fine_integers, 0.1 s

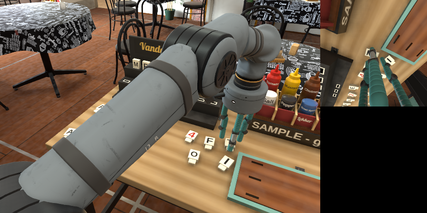R 690 -234 39, 5 2 -100, -34 -94 -3, 45. Base. Camera 153 -252 511, 74 35 -58, 43 -90 1
68971,-23362,3915,-30705,5356,-683,4451,0,0,0

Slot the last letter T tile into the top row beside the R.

69034,-23446,3715,-30744,5365,-709,4450,6,1,0
